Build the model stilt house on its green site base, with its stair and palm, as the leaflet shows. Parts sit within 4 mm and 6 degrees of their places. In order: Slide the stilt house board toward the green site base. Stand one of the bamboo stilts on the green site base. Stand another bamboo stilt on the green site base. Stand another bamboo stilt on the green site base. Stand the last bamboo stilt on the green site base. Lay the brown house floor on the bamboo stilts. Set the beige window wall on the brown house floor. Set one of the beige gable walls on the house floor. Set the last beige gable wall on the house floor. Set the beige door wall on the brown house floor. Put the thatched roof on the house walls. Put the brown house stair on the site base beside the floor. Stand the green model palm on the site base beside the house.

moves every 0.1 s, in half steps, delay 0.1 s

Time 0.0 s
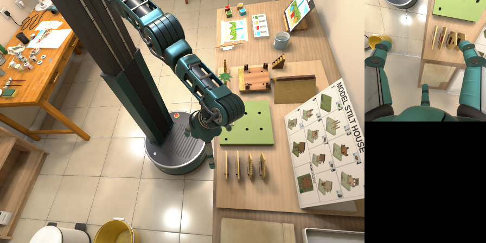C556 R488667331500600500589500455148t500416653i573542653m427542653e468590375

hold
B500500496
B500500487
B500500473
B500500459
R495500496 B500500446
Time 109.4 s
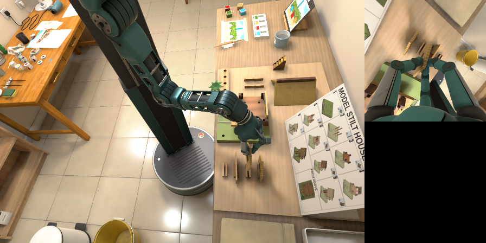C556 R523697336501594465400500497002t500486653i506503651m494504650e449662386

R515412591504448501500
R516422599502444501500
R517434608500438500500t500515492i487491491m511494493
R515452614498434499500
R514466615498432499500
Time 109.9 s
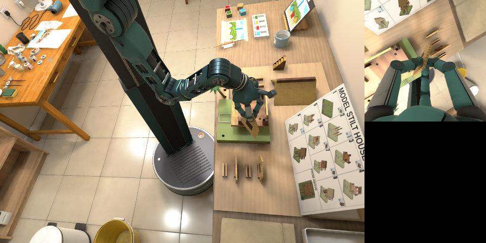C556 R527676361517594470413500451002t500486653i506503651m494504650e452661387

R517480615498432496500
R519488614498432493500
R521496613498434493500t500516492i487491491
R521504608497436490500i487491491
R521524593497446490500i487491492
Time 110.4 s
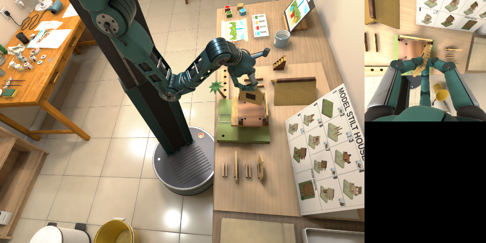C556 R532671393537592484461500408002t500486653i506503651m494504650e455661392

R516540572498458493500i488491492
R512548544499472494500i488491492
R506544519500486497500i488491491
R501528506i488491491m511494493
Ri488491491
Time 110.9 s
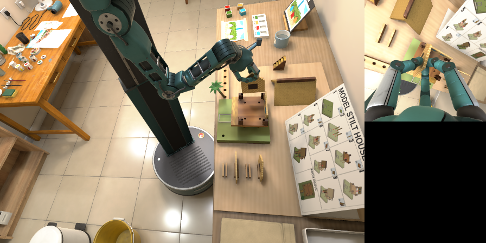C556 R536681407544589493488498401002t500486653i506503652m493504650e451662394

Ri488491492m511494494
Ri488491492m511495494
R501502498503500500500i488491492m511495494
R501506498510498500500t501516491i488490491m511495493
R501512498514498501500t501516491i488490491m511495493
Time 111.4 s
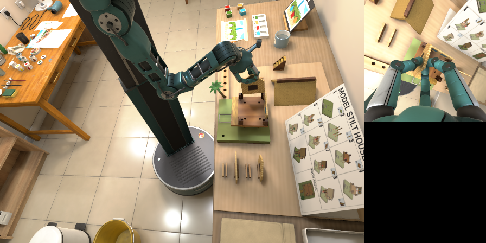C556 R536681407545589495488500401002t500486653i506503652m493504651e450662394

R500516500t501516491i488490491m511495493
R500520500504500501500t501516491i489490492m511495493
R496514502t501516491i489490492m511495493
R494506501t501516491i489490492m511495493
R500502500501500506500t501517491i488490491m511495493
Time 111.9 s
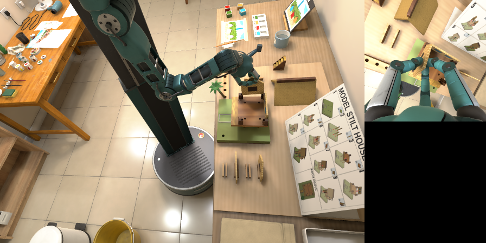C556 R536685407544590501488506401002t500486653i506503652m493504650e448662393

R508504499502500511500t501517491i489490492m511495494
R514506498502500514500t501517491i489490492m511495494
R514508498502500514500t501517491i489490492m511495494
R508514499t501517491i489490492m511495494
R504520498500500503500t501517491i489490492m511495494
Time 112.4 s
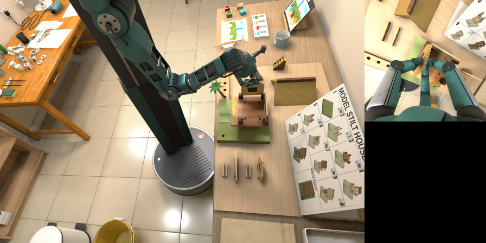C556 R537687407536593502488507401002t500486653i506503652m493504651e454661393

R498524499t501517491i489490492m511495494
R500524500t501517491i489490492m511495494
R500520500t501517491i489490492m511495494
R502514501t501517491i489490493m511495494
R500508500t501517491i490490493m511496494
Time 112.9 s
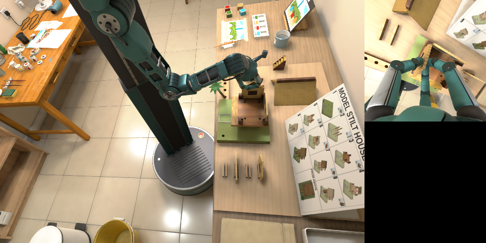C556 R538692406535594502488507401002t500486653i506504652m493504651e453661393

Rt501517491i489490492m511496494
Rt501517491i490490492m510496494
Rt501517491i490490492m510496494
Rt501513493i492492494m508497495
R500502500t500504498i497497499m503499499
R500500500t500499500i501500500m499500500
R500498500t500499500i501501500m499501500
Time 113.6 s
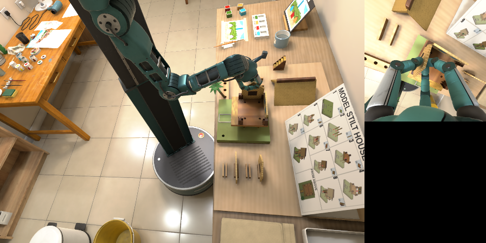C556 R538693407535594502488507401004t500485653i507504652m493504651e453661393

R497494500t500499500i502501500m498501500
R492476501t500499500i502501500m498501500
R483454500500502500500t500495499i507504500m494503500
R476432485498512499500t500490499i512507500m490506501
R475426464498526499500t500493499m490506501
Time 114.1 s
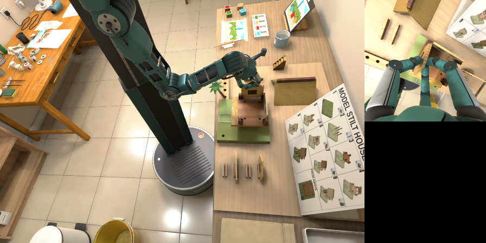C556 R536686406535594501487506401014t500481653i511506652m489506651e453661393

R483454435496546499500t500498500
R497490413493560500500
R505522399491566498500
R508536396490568497500
R508546396488570499500
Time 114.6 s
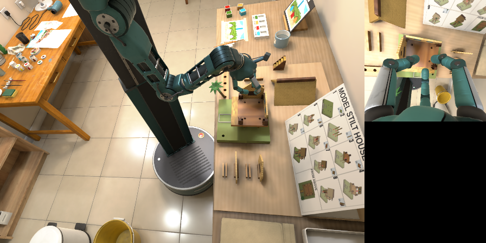C556 R533681386532593481444502417030t500477652i520512652m480511652e449662392

R508548396488568499500
R509550394490568497500
R507554390488568496500
R508556389488568496500
R507558388488566496500
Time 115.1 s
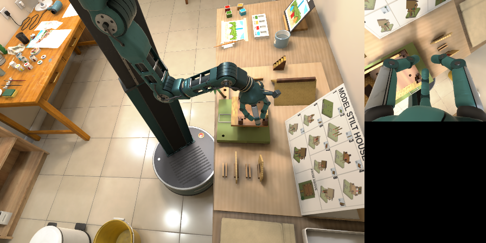C556 R535694358514590458406498465030t500477652i520512652m480512652e450662390

R504562391489560494500
R502568397491552496500
R499572417494534498500
R497570440497516498500
R497562460
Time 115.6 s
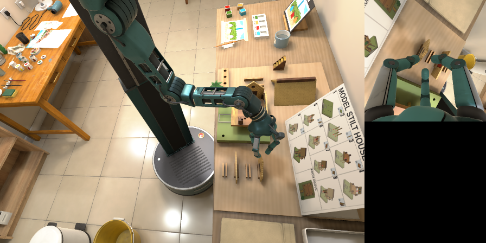C556 R535708334496587450400500507030t500477652i520512652m480512652e457660386

R498546473
R498524486
R498508496
hold
hold
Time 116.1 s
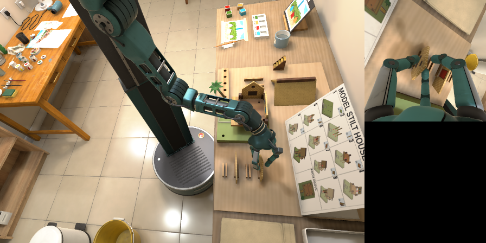C556 R534718327496586450400501509030t500477652i520512652m480512652e459659383

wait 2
R500500503
R502502504
R502502504500502500500
hold
R500498500
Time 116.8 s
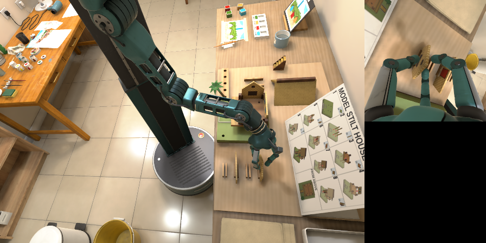C556 R534718328495586450401501510030t500477652i520512652m480512652e459659384

hold
Rt500503500i498499500m501499500
Rt500505500i496498500m503498500
Rt500505500
Rt500505500i496498500m503498500
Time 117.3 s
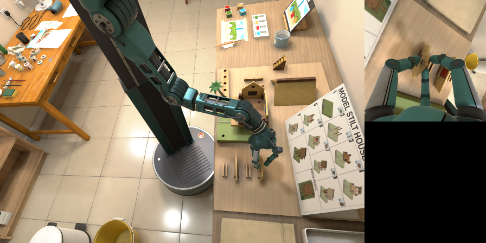C556 R534718328495586450401501510025t500480652i518510652m482511652e459659384

Rt500505500i496498500m503498500
Rt500505500i496498500m503498500
Rt500505500i496498500m503498500
Rt500505500i496498500m503498500
Rt500500499i496497500m503498501
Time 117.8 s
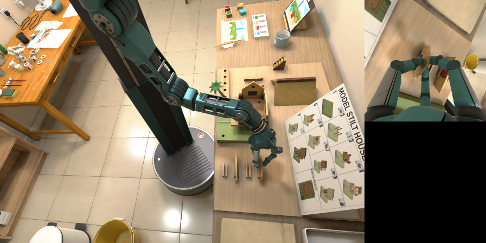C556 R534718328495586450401501510013t500487653i513508653m486508652e459659384

Rt500499499i495497499m501499500
Ri494497499m499500500
Rt500504499i497498498m503498498
Rt500510496i493496495m510494495
Rt500514493i488492491m515491491
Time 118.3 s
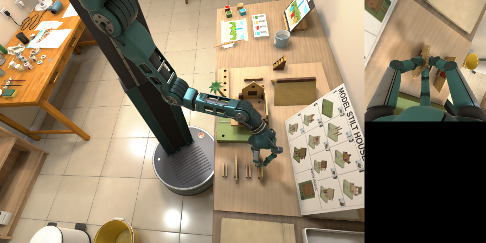C556 R534718328495586450401501510008t500487653i509505652m490506651e459659384

R500496500t500514493i486491491m514492492
R500474500t500515493i488492493m510494494
R498448503500496500500t500514493i490493494m509494495
R497424518500482500500i488493492m511494493
R495416534499468502500
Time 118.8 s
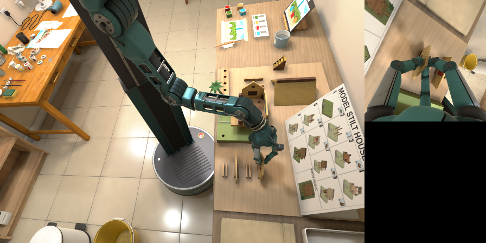C556 R534711329497587450400501508003t500487653i507504651m493504650e458659384

R495420551499452502500
R492428561500440503500
R491436566502434501500
R492438564500432500500
R491442563500432500500
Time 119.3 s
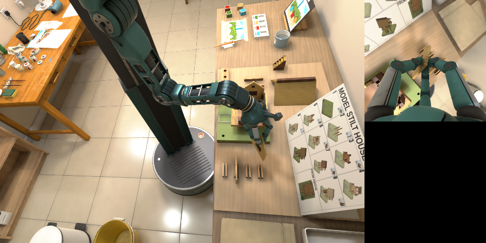C556 R533692343520586454408500460003t500487653i507504650m493504650e449662388

R489444562500432500500
R489448564501432498500
R491454563500432497500
R491466563498434496500
R492480561498436493500
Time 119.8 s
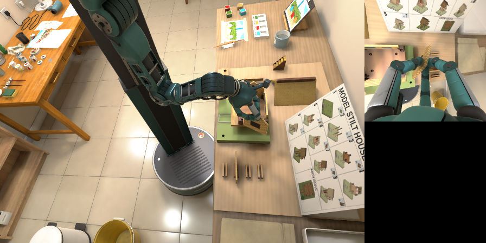C556 R531677362547585475452500412003t500487653i507504650m493504650e445662388

R495496554497442490500
R498508543497452490500
R500524527498470493500
R502532514500484497500
R501526506
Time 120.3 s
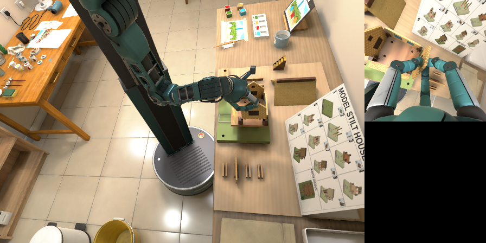C556 R531680372559580492486500401003t500487653i507504650m493504650e443663389

R502510501
hold
hold
R501504498506498499500
R501510498508494499500
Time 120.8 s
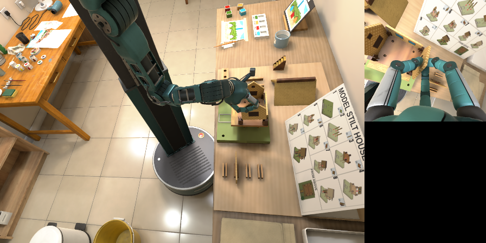C556 R531682372559581494487501401003t500487653i507504650m493504650e443663389

R500514497508494499500
R498518499503498500500
R497514500
R493508502
R500502500501500506500
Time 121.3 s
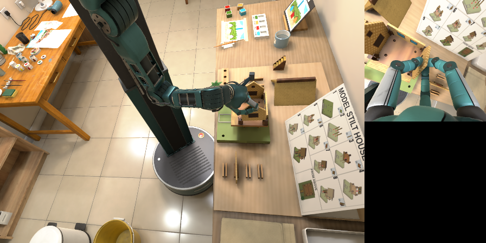C556 R531685372559580498490505401003t500487653i507504650m493504650e442663389

R508502499502500511500
R514504498502500514500
R512508497502500514500
R508514499
R504520501500500503500
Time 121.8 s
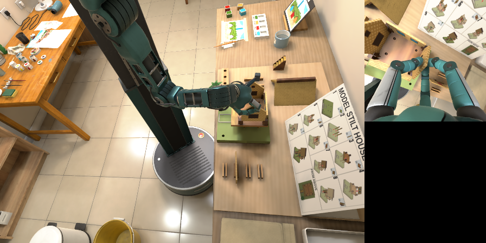C556 R533687372551586499489505401003t500487653i507504650m493504650e448662386

R500524500
R498524499
R500520500i489492492m510493493
R500514500i489492492m510493493
R500508500i489492492m510493493
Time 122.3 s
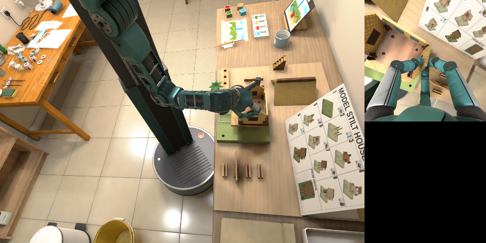C556 R533693372551586499489505401003t500487653i507504650m493504650e446662387

Ri489492492m510493493
Ri489492492m509493493
Ri489492492m509493493
Rt500511494i492494494m507495495
Rt500504498i497498498m502498498
R500504500t500499500i501500500m499500500
R500502500t500499500i501501500m499501500
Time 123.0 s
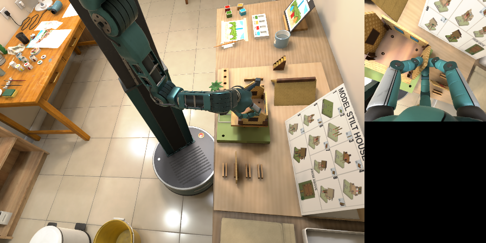C556 R533693372551586499489505401004t500486653i507504650m493504649e446662387

R497496500t500499500i502501500m498501500
R488474503t500498499i502501500m498501500
R473454502500502500500t500495500i507504501m494503501
R456444495502508501500t500492499i510506501m490506502
R448452483503516502500t500494499i509505501m491505502
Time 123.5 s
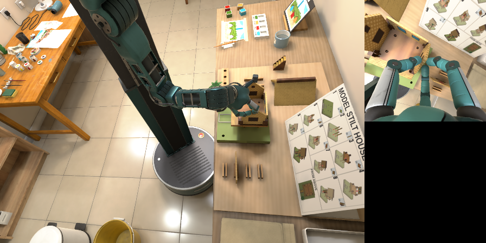C556 R528686372551586498487505401018t500479653i513508651m487508650e444663388

R446482462504524508500t500497500i506504501m494504502
R453516445506530515500m497502501
R467544430507530520500i502501501m498501501
R479558424509528524500t500501500
R487566420510524527500
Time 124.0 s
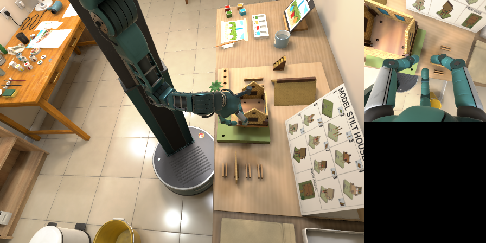C556 R517689360540591493466508406030t500476653i520511652m481511652e441663387

R490570420510520530500
R491570421509518532500
R491570421509516532500
R492572424509516532500
R493578430507516530500
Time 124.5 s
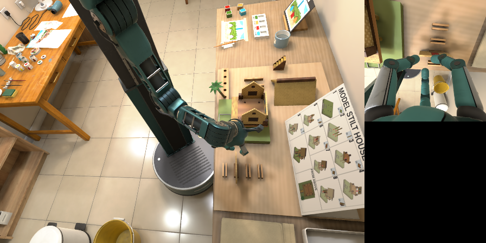C556 R513709337510599498447504415030t500477653i520511652m480511652e454658372

R491582451504512521500
R493582472502506511500
R494570491
R498550499
R498528503
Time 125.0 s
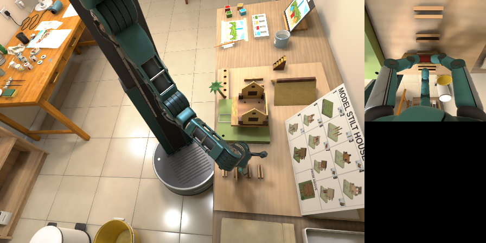C556 R512728330499600500442500419030t500477653i520511652m480511652e460653364

hold
R500502500
hold
hold
Rt500503500i498499500m502499500
Rt500505500i496498500m504498500
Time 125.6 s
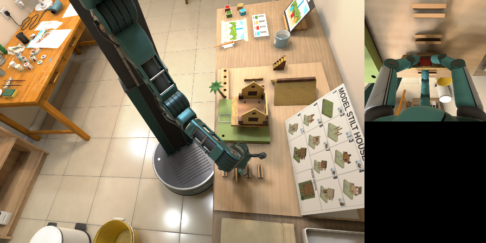C556 R512729330499600500442500418029t500477653i520511652m480511652e460653364

Rt500505500i496497500m504497500
Rt500505500i496497500m504497500
Rt500505500i496497500m504497500
Rt500505500i495497500m505497500
Rt500505500i495497500m505497500
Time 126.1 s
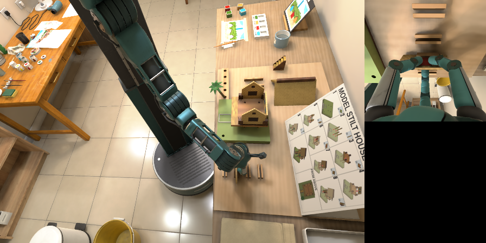C556 R512729330499600500442500418015t500485653i514508653m486508653e460653364

Rt500505500i495497500m505497500
Rt500500499i495497500m501500500
Rt500499499i494497499m500500499
Ri494496499
Rt500504499i495497497m507496497
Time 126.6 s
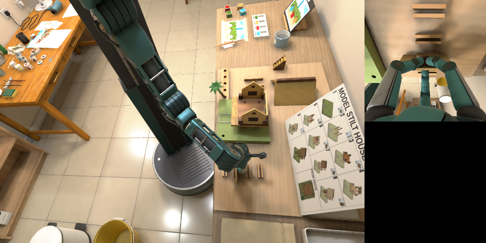C556 R512729330499600500442500418009t500487652i508505654m487508653e460653364

Rt500509497i490494493m513492494
Rt500512494i485492489m518489490
R499494502t500511494i485491489m519489489
R500470500
R499442504500502500500m519489488
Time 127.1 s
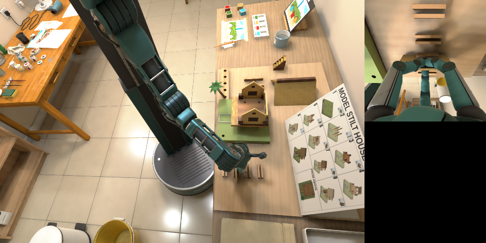C556 R512729330499600500442500418003t500492650i506504652m488507653e460653364

R497416518500506500500
R493408540500508500500
R490410560500512497500
R487420578499514494500
R484430588500516493500
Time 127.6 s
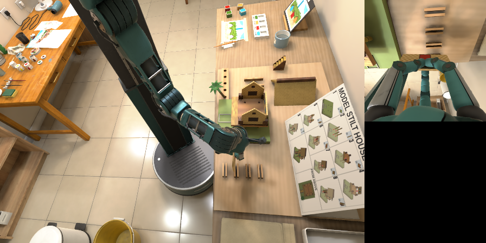C556 R510707339501600499436500423002t500493650i506503651m488507653e455658372

R487436595502514494500
R495446601
R505456604503502502500
R516462602504498505500
R526464602506494505500
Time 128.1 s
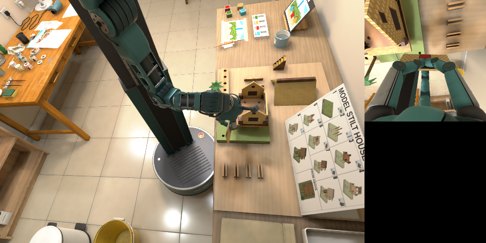C556 R509691367503600500431502428002t500493650i506503651m488507653e446662386

R533466602508492503500
R537470598508490503500
R545486584509488502500
R549508564510488500500
R541530536508492499500
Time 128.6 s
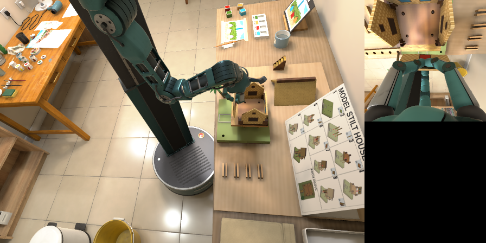C556 R520687390500600506438505422002t500493650i506503651m488507653e453661389

R524538511505496496500
R510528500
Rt500507496i488493492m517490490
Rt500505498i490494494m514492492
hold
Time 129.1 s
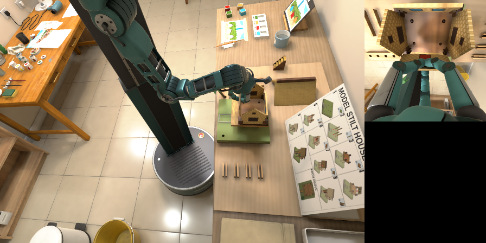C556 R523692392501600508439507421002t500492650i506503651m488507653e453661389

hold
R503504500502496507500
R504510498503494512500
R502516497502496511500
R500518497
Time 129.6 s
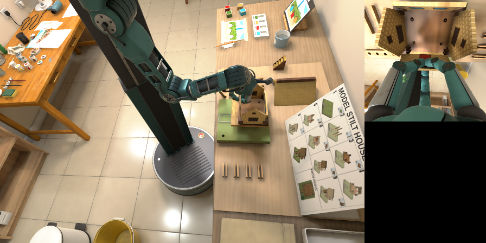C556 R523694391495599510441505419003t500492651i506503651m488507654e456660388

R500514497
R498506496
R498504499496500499500
R499504502492500501500
R501506506489500502500
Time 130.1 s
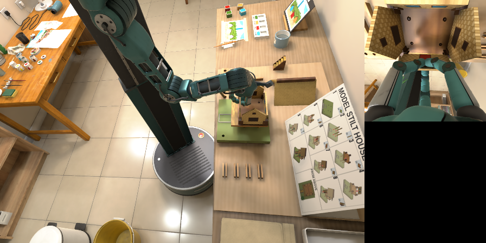C556 R523696391494600508441503419003t500492651i506504651m488507654e456660388

R502508507489500502500
R501516506492500501500
R500522503
R499524502
R500524500
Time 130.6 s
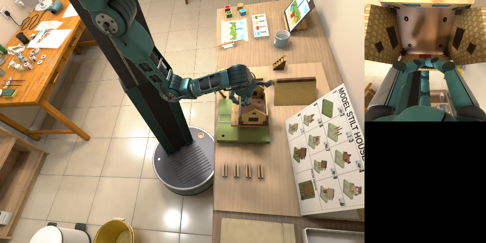C556 R523701392493600501441497419003t500492651i506504652m488507654e455661390

R500520500
R500516500
R500508500
hold
Rt500507496i489493492m516491490
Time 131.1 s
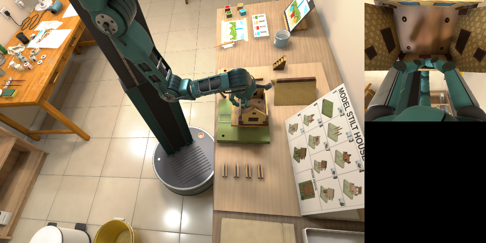C556 R523704392493600501441497419003t500492651i506503651m488507653e454661390

Rt500508495i487493491m518490489
hold
Rt500503498i493496495m512493493
R500500500t500492501i505503499m501500497
R500498500t500485502i513508501m493504499
R500492500t500484502i515508502m492505499
R500472500i513508502m492505500
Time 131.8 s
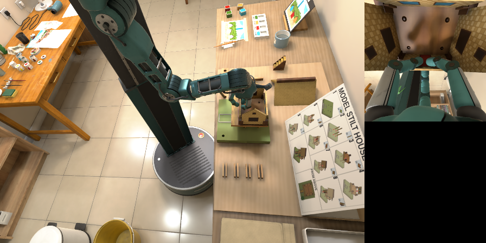C556 R523704392493600501441497419017t500482652i513508651m485509652e454661390

R500448500501498498500t500497501i505503501m496502501
R506420502501496496500
R518404503499492492500t500501500
R542406507498488486500
R565420513498484483500
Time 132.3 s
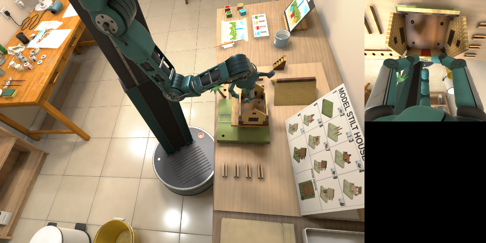C556 R528684393500600500446500416031t500477653i521512653m479512653e462658389

R581442528498480483500i499500500
R589458541498480483500
R592470554496480485500
R591478558494480485500
R590482560494478485500
